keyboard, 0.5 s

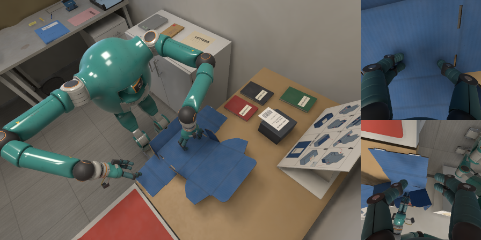R -330 822 286, 48 84 27, -75 23 63, 55, tips 0 -36 145, 12 36 146, -12 35 147. L -63 859 428, -1 100 -1, 84 1 55, 67, tips 0 43 145, 12 -42 147, -12 -41 147. Base. Camera 1678, -12 83 54, 99 14 0

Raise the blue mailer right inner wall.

R> a59 f80 s6 k1 q1 l5 x2 L> x15 index 0 1 -1
